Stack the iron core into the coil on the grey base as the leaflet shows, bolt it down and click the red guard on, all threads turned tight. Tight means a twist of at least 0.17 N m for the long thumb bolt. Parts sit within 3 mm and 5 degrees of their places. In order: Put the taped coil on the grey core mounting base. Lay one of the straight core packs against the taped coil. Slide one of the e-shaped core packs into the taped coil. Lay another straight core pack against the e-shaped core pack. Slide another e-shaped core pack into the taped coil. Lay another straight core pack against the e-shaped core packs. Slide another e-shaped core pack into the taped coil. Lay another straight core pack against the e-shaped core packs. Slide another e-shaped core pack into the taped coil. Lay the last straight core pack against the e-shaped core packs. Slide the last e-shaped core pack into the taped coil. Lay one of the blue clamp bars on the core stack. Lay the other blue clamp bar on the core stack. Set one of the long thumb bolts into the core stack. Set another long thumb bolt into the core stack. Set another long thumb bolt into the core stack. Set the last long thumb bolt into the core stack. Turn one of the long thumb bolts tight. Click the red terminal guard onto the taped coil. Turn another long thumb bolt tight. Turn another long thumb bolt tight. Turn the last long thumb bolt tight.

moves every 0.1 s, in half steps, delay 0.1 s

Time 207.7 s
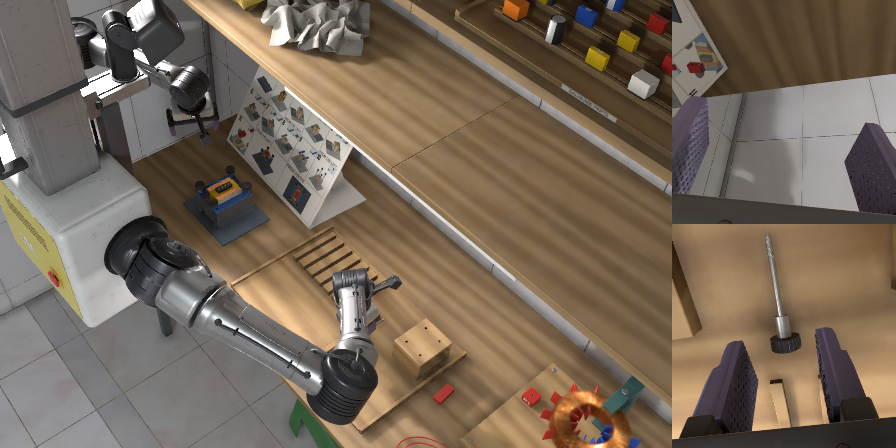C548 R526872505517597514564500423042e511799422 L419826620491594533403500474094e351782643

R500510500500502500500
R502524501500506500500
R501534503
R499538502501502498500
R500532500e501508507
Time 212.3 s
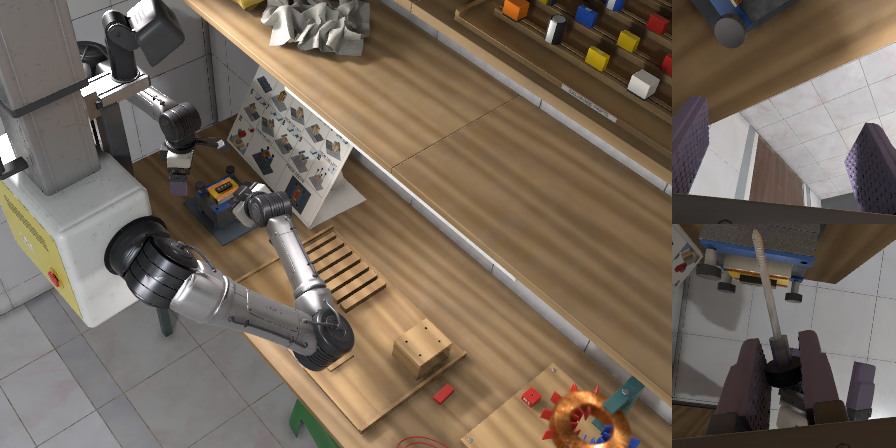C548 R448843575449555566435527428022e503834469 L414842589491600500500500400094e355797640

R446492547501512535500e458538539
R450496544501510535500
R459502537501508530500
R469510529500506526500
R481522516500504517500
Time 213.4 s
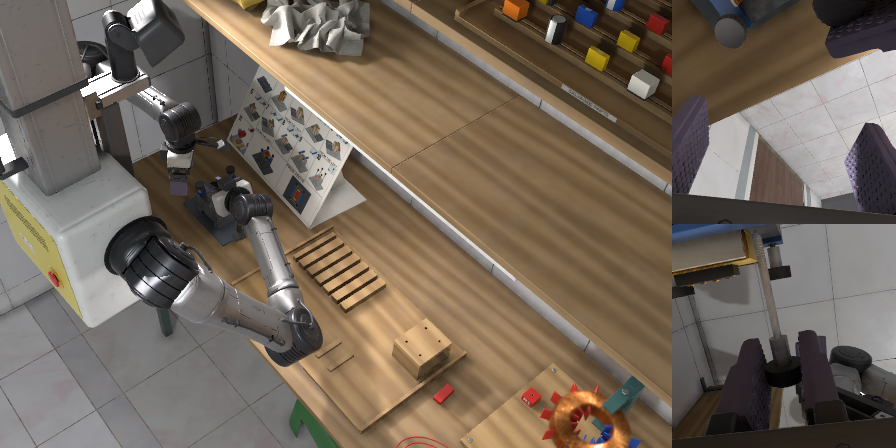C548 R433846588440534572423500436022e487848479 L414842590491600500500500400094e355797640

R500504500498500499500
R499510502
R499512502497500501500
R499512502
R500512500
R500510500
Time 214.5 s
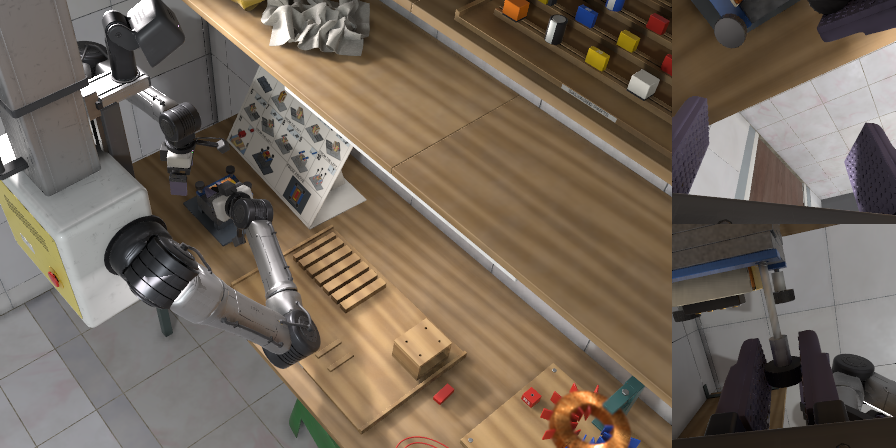C548 R433852589440535572423499436022e486849479 L414842589491600500500500400094e355797640

R500512500
R500510500
R500510500
R500510500
R500512500
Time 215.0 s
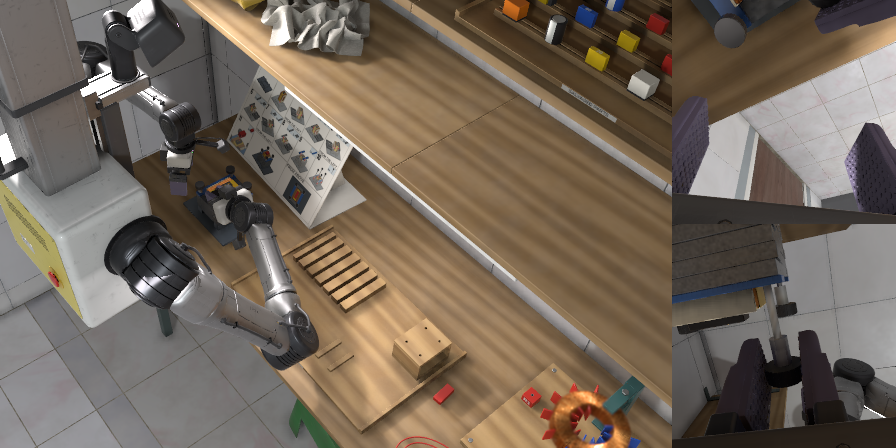C548 R433855589440535572423499436022e485850478 L414842589491600500500500400094e355797640

R500512500
R500512500e503498499
R500512500
R502510501
R500510500
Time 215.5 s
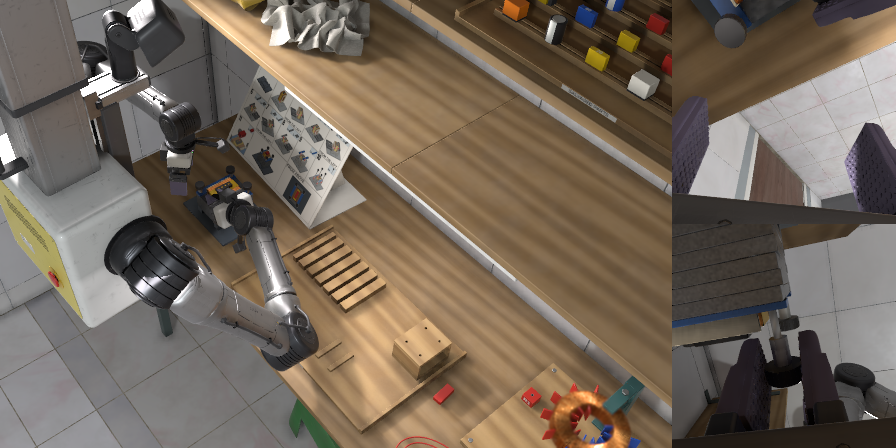C548 R433858589440535572423499436022e485850478 L414842590491600500500500400094e355797640

R500512500
R500512500
R500510500
hold
hold
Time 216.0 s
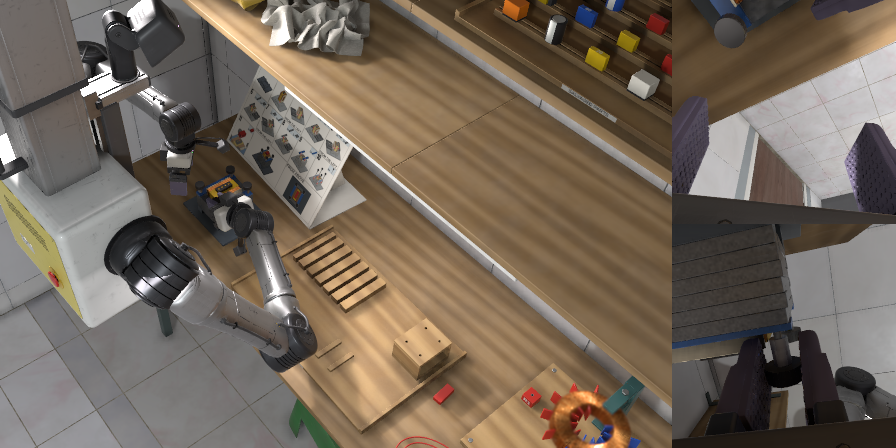C548 R433861589440535572423499436022e484850478 L414842589491600500500500400094e355797640

hold
R500500500500500500512
hold
hold
hold
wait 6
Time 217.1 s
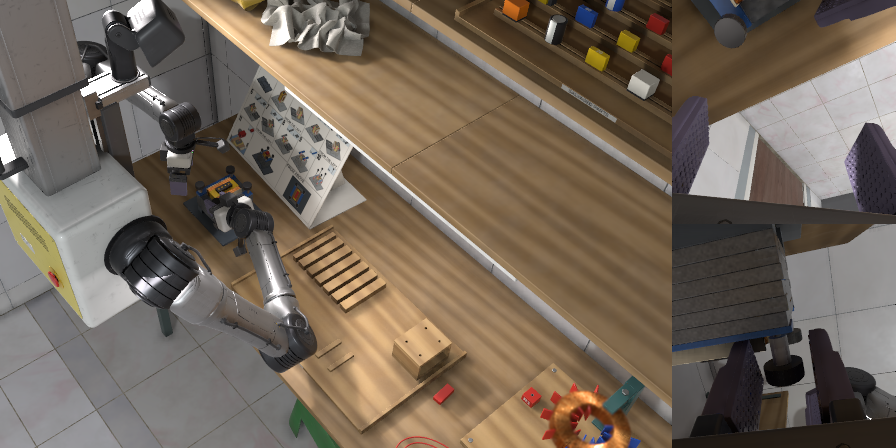C548 R433861589440535572423499436034e484850478 L414842590491600500500500400094e355797640

R504492495 L504506506500502500460
R512474486 L511520520500504496460
R523464475500500496500 L523536535499506493460
R535466462500496489500 L530550549499508491460
R551474449501494481500 L530556549500508489460
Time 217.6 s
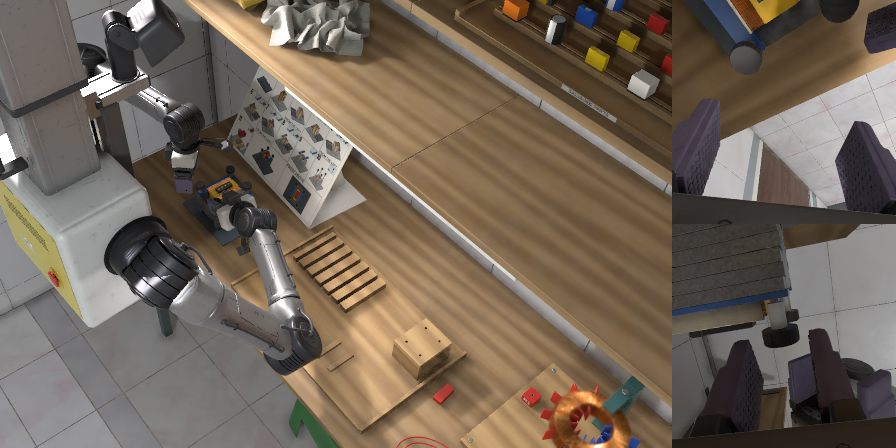C548 R436856585440537571423501436034e487849475 L418847595494600500496500400075e353798640

R567484436500490474500e559452444 L523554535499508491461
R573494426499488470508e560442436 L513548520500506494500
R578498424499486470500e554442429 L505542509
R576502425500486472500e544444429 L500530500
R575504427500486472500e537442429 L498516499
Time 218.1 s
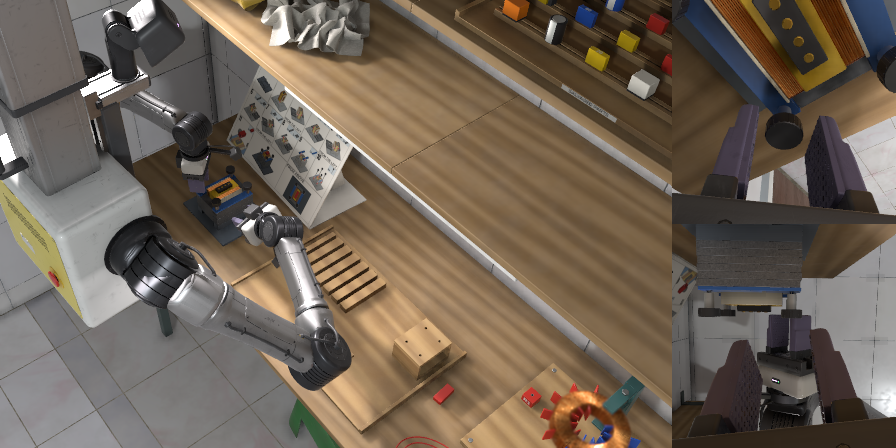C548 R455853566445551566433519429040e501836459 L422861602500600500491500400032e350803639

R577506425499486471500
R579506426499484471500
R577506425498484473500
R577508425497484475500
R577508425499484476500
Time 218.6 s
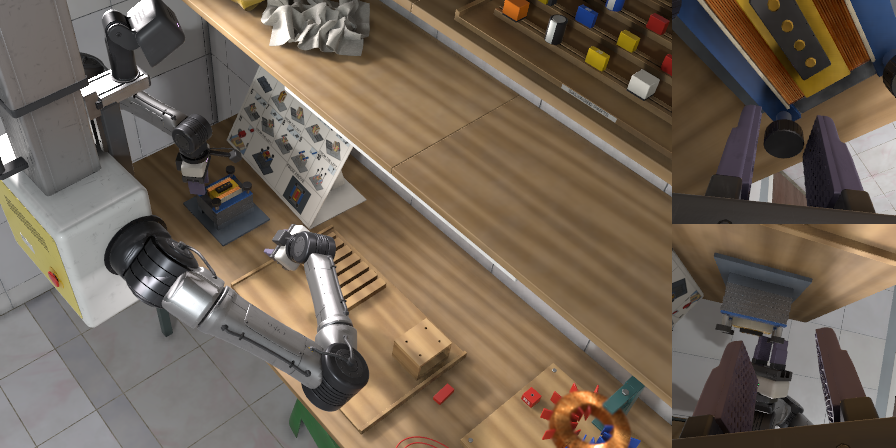C548 R477854546452565558451534420042e509821440 L422862602500600500491500400032e349804638

R578508424499482476500
R578508424497482475500
R577508425496482477500
R576508425496482477500
R576508425494482476500
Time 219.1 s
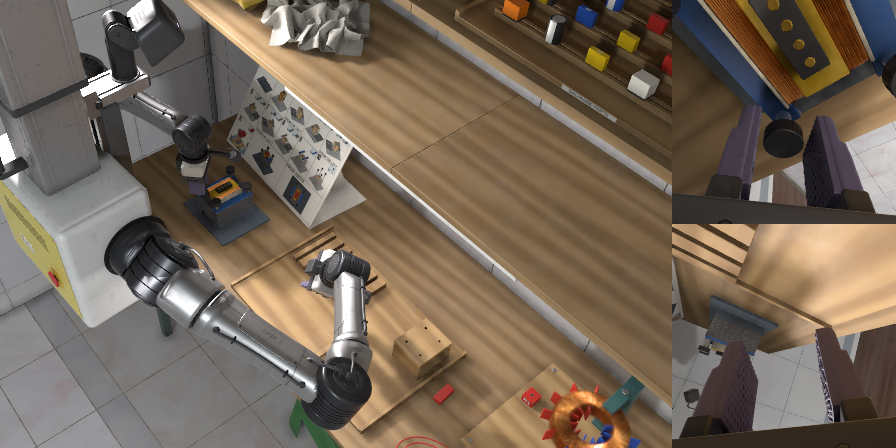C548 R498856525459576549473542413042e509807424 L422862602500600500491500400032e349804638

R578508424494482478500
R578508424496480479500
R578510424496480479500
R576510425493480480500
R576508425493480480500
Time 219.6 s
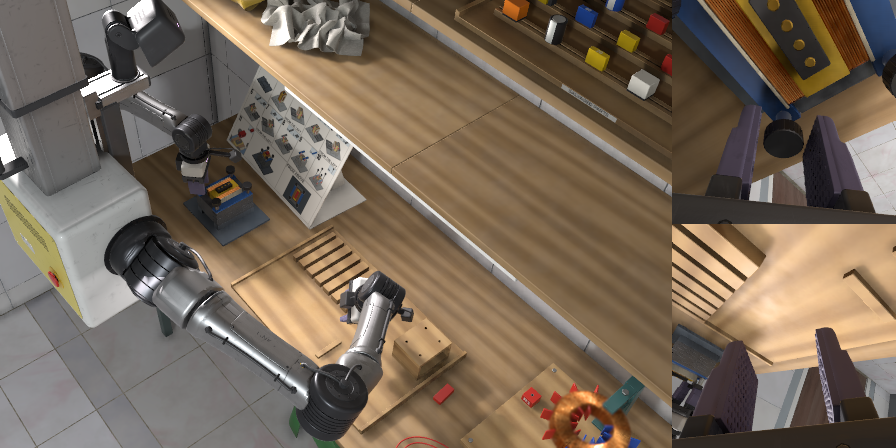C548 R519859504467586539498541409042e507797413 L422862602500600500491500400032e349804638

R577508425493478480500
R578510424493478480500
R578512424493478480500
R578512424490476481500
R579514426490474481500
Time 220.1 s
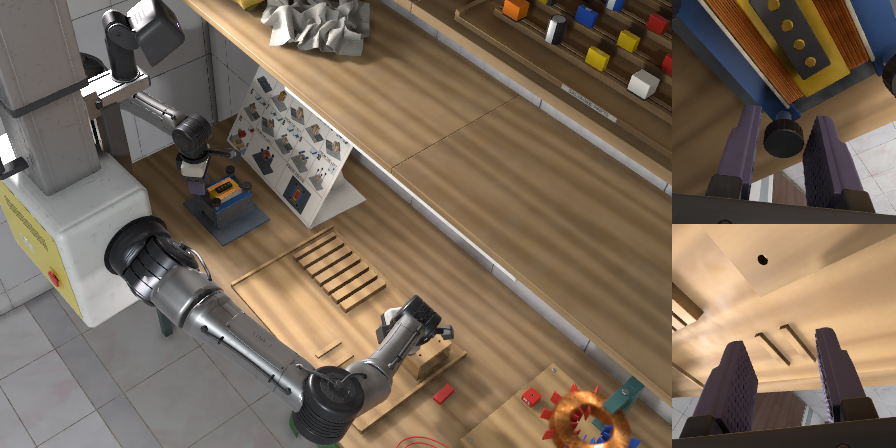C548 R541861483477593528524533409042e505791409 L422862602500600500491500400032e350804638

R580516431489474480500
R575520436489474480500e508502512
R569526446489472480500
R560530464486470481500
R546534482486470481500
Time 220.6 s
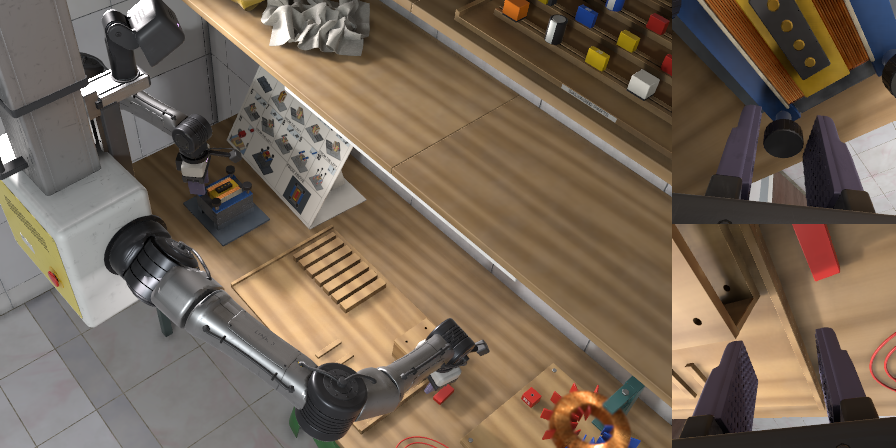C548 R561867466488598513551518416042e506792411 L422862602500600500491500400032e349804638

R536534497485472483500
R527532507486476486500
R520526510489482489500
R511516509494488493500
R505506504497494497500
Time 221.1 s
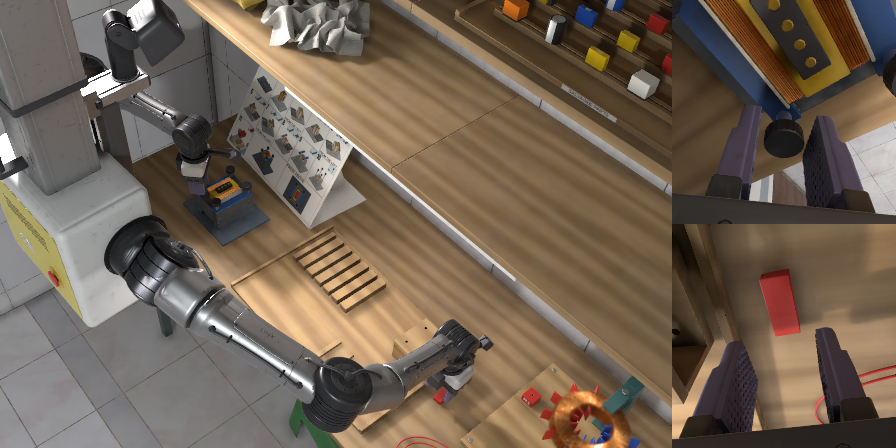C548 R569874466499600501570501429042e509799418 L422862602500600500491500400032e350804638

R500502500
hold
hold
R510514508 L483500500
R516528515 L467500497
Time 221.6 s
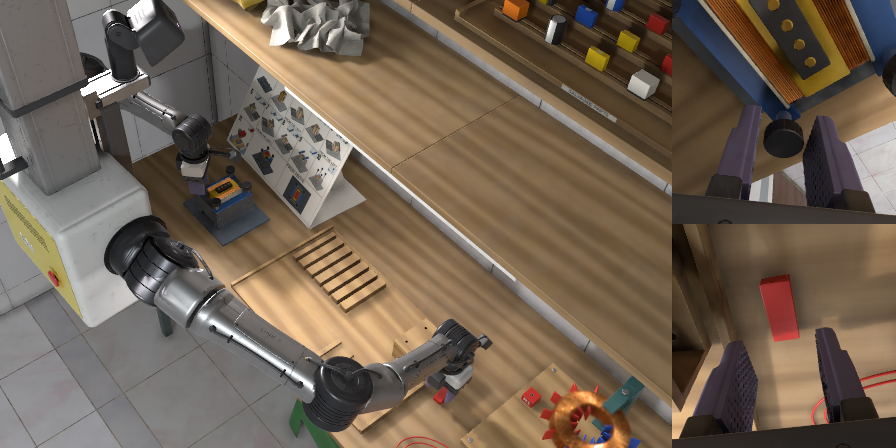C548 R569875466500600500571500430042e509799419 L421862602500600500491500400032e350804638

R509536514 L471500493
R502538505 L495500485
R503530499 L537500483
R501520496501502498460 L566500486
R505508493499502497460 L557500503
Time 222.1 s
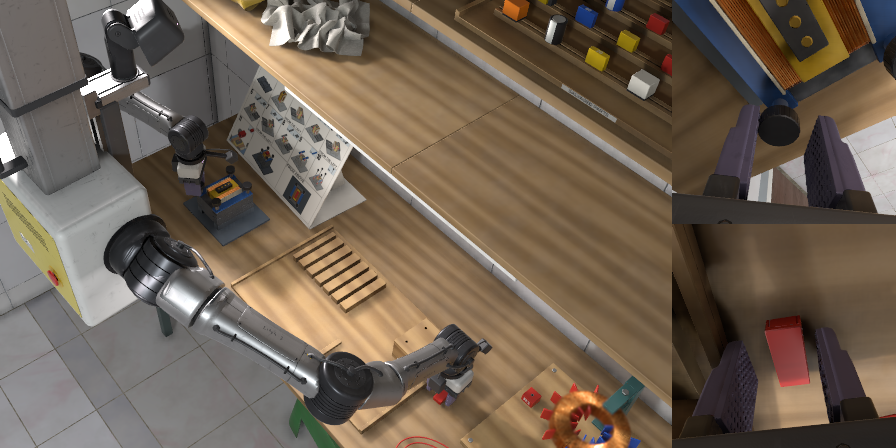C548 R571884469500600500571501430042e510805425 L421862601500600501492501400033e349804638

R502502494498500499460 L521500523
R497502501500500500460 L468500530e460480508
R496502505 L435500517
L446500495
L482498475
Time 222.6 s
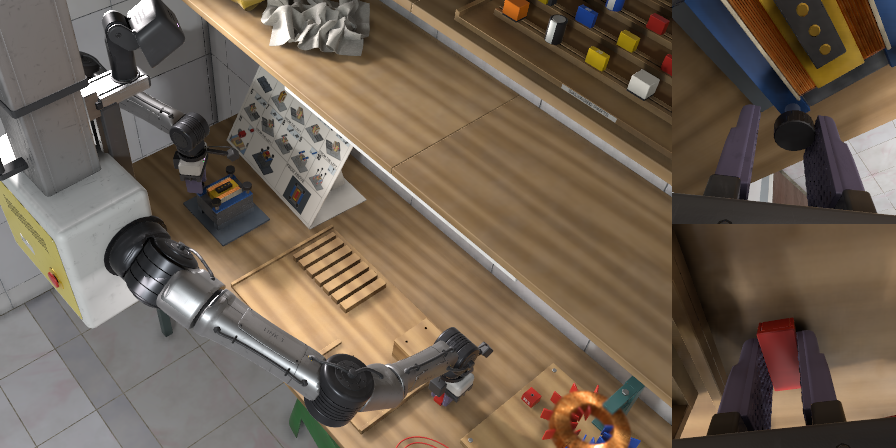C548 R571885467501600500570499429020e510806425 L418862603500600499491499400032e347802639

L533498470
L565500483
L554500505
L520500525
L469500529
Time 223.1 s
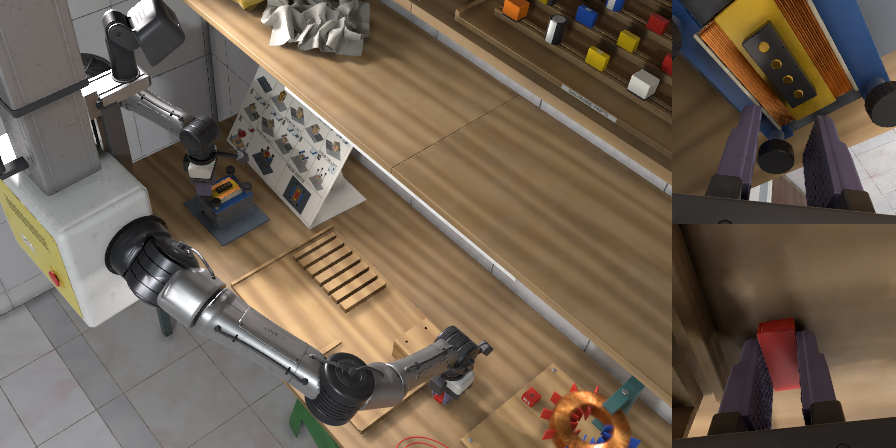C548 R572885468501600500571499429020e510806425 L427862602500600500491500400032e354804638

L434500514
L443500497
L480500475
L533500470
R501496496 L565500483
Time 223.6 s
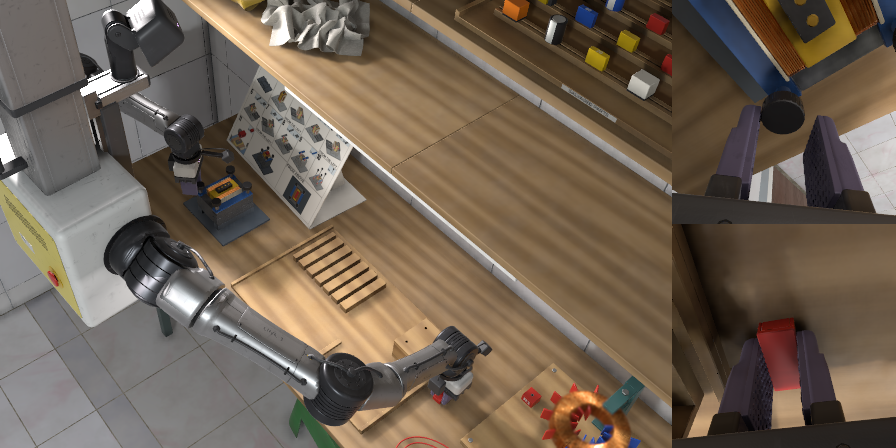C548 R571885468500600500571500429020e510806425 L418862601500600501492501400034e346803638

R500476496 L554500505
R498450495 L518500525
R486426503 L469500529e458482507
R471414514501502503500 L436500515e437478507
R453422531 L446498495e456492502
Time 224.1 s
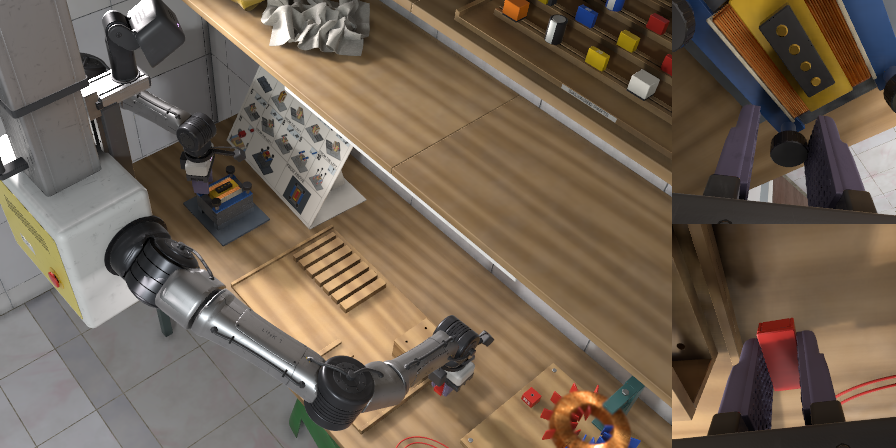C548 R570872468501600500570499429020e510801420 L422862603500600499491499400033e351804638

R439436551500502500500 L480498475e496506499
R432450561500502500500 L531500471
R429464564499502502500 L565500483
R426476567499502502500 L555500503
R423482568 L520500525
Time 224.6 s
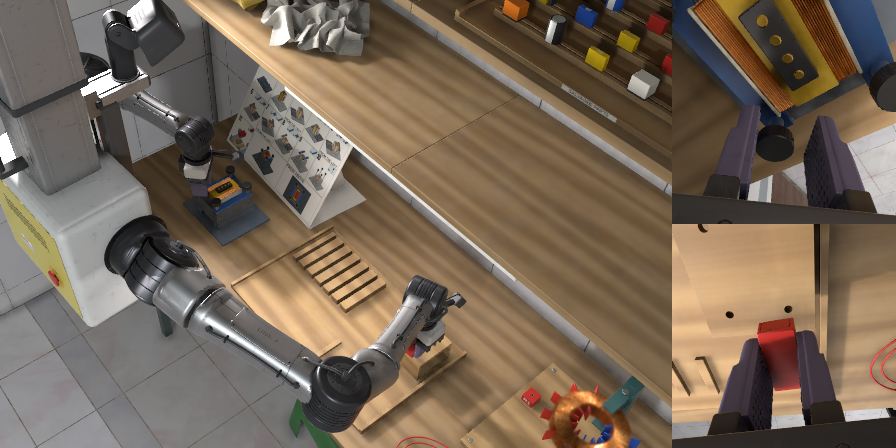C548 R552858483501600500569499428020e509794415 L425862601500600501491501400032e353804638

R420488571502502501500e510512523 L468500530
R417492577e513516531 L433500516
R421494578499502502500e515524538 L444500495
R421494578499502502500 L482500475
R425492573500502500500 L533500470
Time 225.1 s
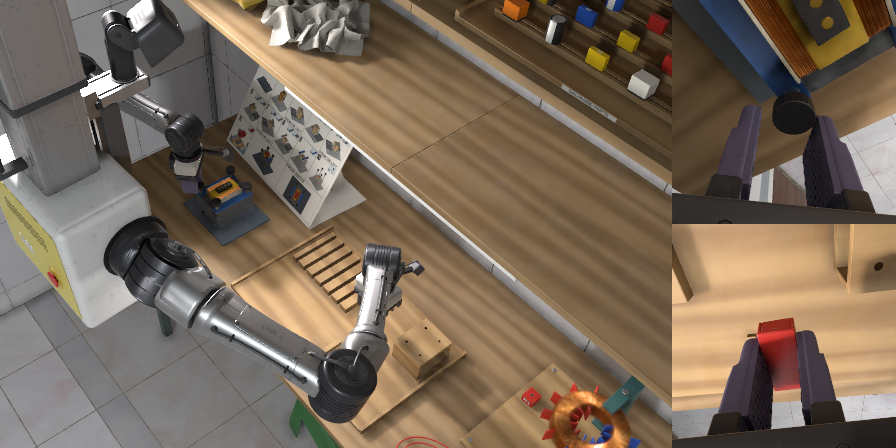C548 R530855503500600500568500426020e512798422 L417862602500600500491500400032e345803638

R427492570 L565500483
R425494569500502500500 L554500505
R423494568 L520500525
R419496573 L467500528
R417496577 L433500516
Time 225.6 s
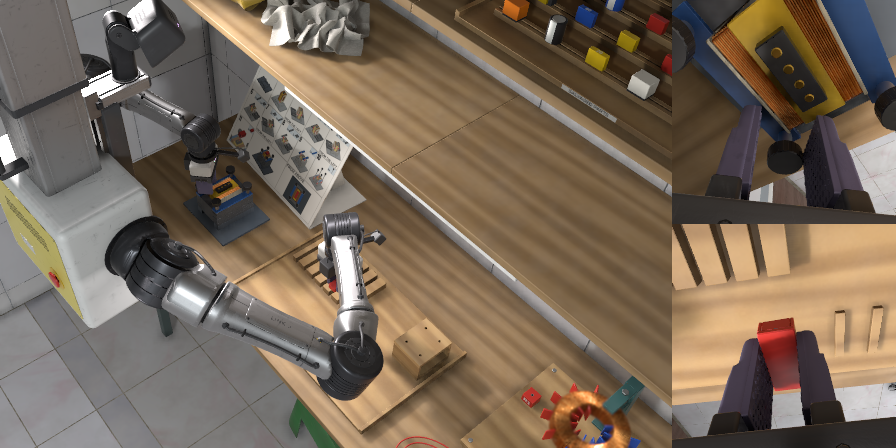C548 R510853522501600500566499425020e515808439 L426862603500600499491499400034e354804638

R419494578502502501500e502530587 L443498497
R420496576e498526592 L478498474
R425496573500502500500 L532500470
R427494568 L567502484
R429494564499502502500e492504596 L557502503
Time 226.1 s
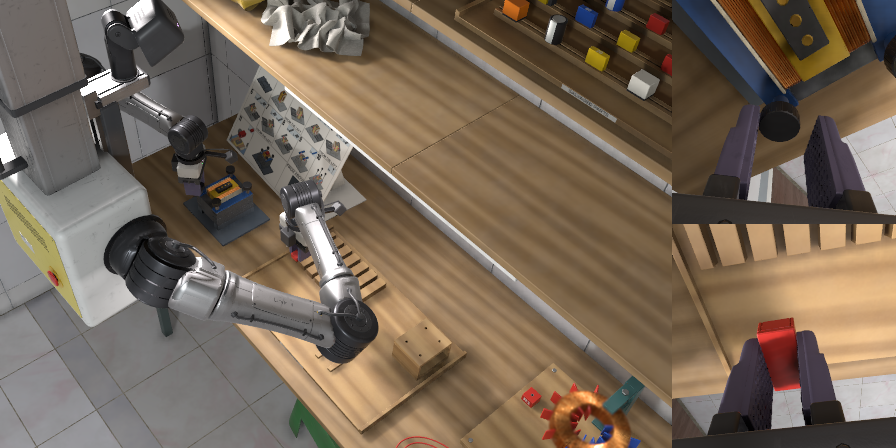C548 R487852543500600500565500424020e514817463 L421861601500600501492501400033e348804638

R436496558e493492588 L523500524
R448496550e496486569 L471500529
R459498537502502501500e500480549 L433500516
R477498521 L439500495
L476500475e496500500
